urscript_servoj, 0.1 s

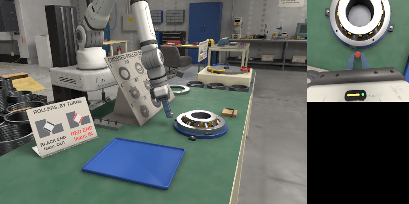R joints 13 43 118 59 13 -99, 561 -70 49, 25 14 -96, 49 -87 0, 17. Torso joints 603. Base. Camera 1012 -834 389, -54 78 -31, 83 56 -1
servoj([0.2232, 0.7497, 2.0600, 1.0377, 0.2229, -1.7363])
rq_move(216)
set_torso([0.603])
set_base([0.000, 0.000, 0.0000])

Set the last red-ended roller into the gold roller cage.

servoj([0.1829, 0.6997, 2.0662, 0.6616, 0.2282, -1.2456])
rq_move(255)
